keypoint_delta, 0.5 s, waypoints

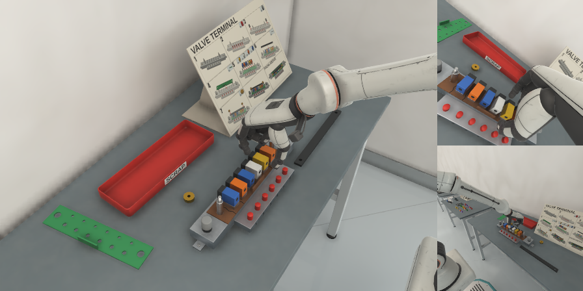R 101 768 760, -1 100 1, -82 -1 57, 40, tips 21 24 176, 21 109 178, 9 62 105, -14 57 94, -30 56 84. Base. Camera 1695, -1 69 72, 100 1 0

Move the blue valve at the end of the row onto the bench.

R412500404503499497496499502t500498500i500501500m500500500r500500500l500500500
